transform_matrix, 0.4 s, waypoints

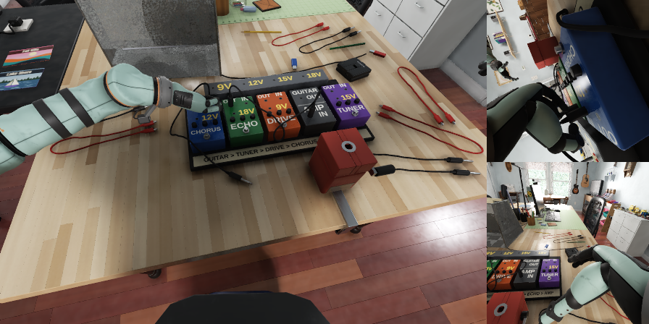R 441 -373 270, 17 62 -76, 96 -27 0, 81, tips 13 -10 103, 18 89 104, 3 90 105. L 630 67 84, 75 -42 -51, 49 87 0, 14, tips 14 -21 90, 14 -58 92, 5 -37 62. Base. Head -1 44. Camera 192 -3 473, 54 -2 -84, -2 -100 0
right matrix: 0.209 0.962 0.175 0.441 0.735 -0.273 0.621 -0.373 0.645 -0.001 -0.764 0.270; gripper: 0.081; thumb: 0.013 -0.010 0.103; index: 0.018 0.089 0.104; middle: 0.003 0.090 0.105
left matrix: -0.445 0.493 0.747 0.630 0.254 0.870 -0.423 0.067 -0.859 0.002 -0.513 0.084; gripper: 0.014; thumb: 0.014 -0.021 0.090; index: 0.014 -0.058 0.092; middle: 0.005 -0.037 0.062
base: 0.000 0.000 0.000
head: -0.024 0.769

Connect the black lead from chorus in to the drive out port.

right matrix: 0.209 0.962 0.175 0.440 0.736 -0.273 0.620 -0.372 0.644 -0.001 -0.765 0.270
left matrix: -0.444 0.495 0.747 0.580 0.255 0.869 -0.424 0.095 -0.859 0.002 -0.512 0.193; thumb: 0.014 -0.020 0.090; index: 0.014 -0.058 0.091
